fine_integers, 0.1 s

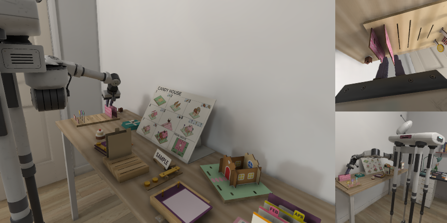R 594 548 927, -5 52 -85, -99 -10 0, 17. Base. Camera 239 -830 1301, 50 82 -29, 86 -51 4
59400,54843,92732,-20130,18173,5721,1699,0,0,0

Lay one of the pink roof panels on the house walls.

59270,56233,90391,-20083,18119,5786,1699,-2,2,0
